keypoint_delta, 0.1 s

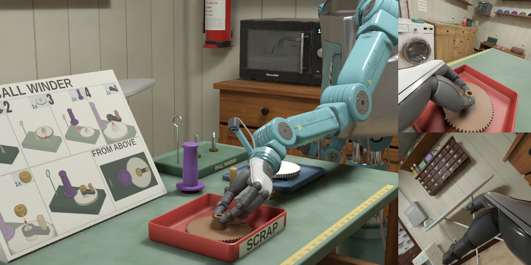R 293 525 2186, -87 -5 -50, -46 -29 84, 96, tips 15 -12 123, 21 106 124, 4 106 125. L 43 384 1019, -73 61 -31, -38 1 92, 5, tips 15 -33 124, 15 -61 125, 7 -45 63. Base. Camera 1270, 0 22 98, 100 0 0

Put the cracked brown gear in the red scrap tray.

R500500500 L500501500498500504502500496t500503500i500497500m500500500 B500500500
